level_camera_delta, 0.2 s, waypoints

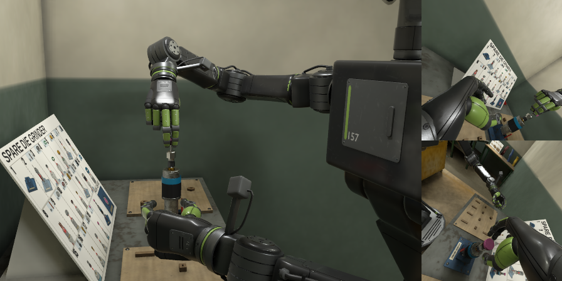R -90 188 906, 1 100 1, 9 0 -100, 38, tips 15 20 124, 24 73 125, 7 73 126, -10 40 66, -21 40 59. L -69 253 657, -15 0 99, 99 0 15, 25, tips 15 -19 124, 15 -74 125, 7 -43 74, -10 -40 66, -21 -39 59. Base. Camera 415, 0 20 98, 100 -2 0

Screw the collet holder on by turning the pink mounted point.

R501498499499445500499t500500500m500499500r500500500l500500500 L500500500500500500499t500501500i500499500m500500500r500500500l500500500 B500500500
